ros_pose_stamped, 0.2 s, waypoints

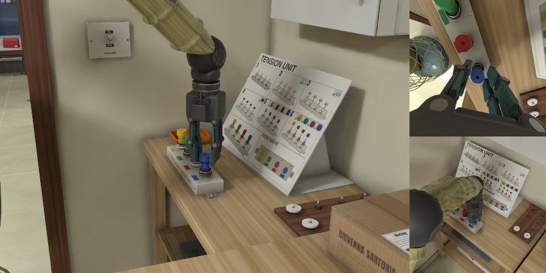R 654 145 51, 0 0 -100, 96 -28 0, 34. Camera 700 -866 443, -5 94 -33, 100 5 0
pose: {position: {x: 0.6536, y: 0.1446, z: 0.0508}, orientation: {x: -0.799, y: -0.601, z: 0.001, w: 0.001}}
gripper: {position: 0.0344}

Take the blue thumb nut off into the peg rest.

pose: {position: {x: 0.6538, y: 0.1446, z: 0.0506}, orientation: {x: -0.899, y: -0.438, z: -0.002, w: -0.001}}
gripper: {position: 0.0004}
